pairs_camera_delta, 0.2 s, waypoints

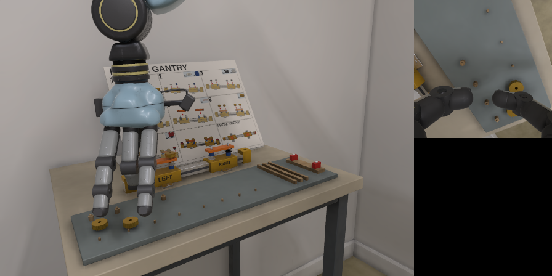R -115 77 537, 5 97 25, -1 25 -97, 23, tips 0 -25 158, 30 122 159, 0 22 160, -30 125 157. Camera 272, -5 -97 -26

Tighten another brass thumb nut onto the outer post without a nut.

position x=-6 y=+15 z=-31 rotation rx=-1.2 ry=-15.8 rz=-4.5 grip=-1 thumb thumb_x=+0 thumb_y=+0 thumb_z=+0 index index_x=+0 index_y=+3 index_z=-3 middle middle_x=+0 middle_y=+0 middle_z=+0 ring ring_x=+0 ring_y=+0 ring_z=+0
